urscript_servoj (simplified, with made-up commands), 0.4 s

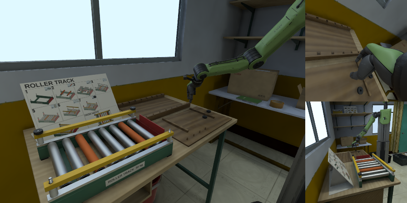R joints 1 37 76 -86 102, 360 -537 124, 0 -1 -100, -27 -96 1, 26, tips 15 19 124, 15 75 125, 6 44 74, -10 40 66. Torso joints 921. Base. Camera 852 326 445, -26 -90 -34, -96 26 4
servoj([0.0185, 0.6386, 1.3216, -1.4984, 1.7816])
rq_move(187)
set_thumb([0.015, 0.019, 0.124])
set_index([0.015, 0.075, 0.125])
set_middle([0.006, 0.044, 0.074])
set_ring([-0.010, 0.040, 0.066])
set_torso([0.921])
set_base([0.000, 0.000, 0.0000])

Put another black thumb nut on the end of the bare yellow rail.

servoj([-0.1212, 0.6599, 1.3648, -1.2639, 1.6425])
rq_move(188)
set_ring([-0.010, 0.040, 0.065])
set_base([0.000, 0.000, 0.0006])
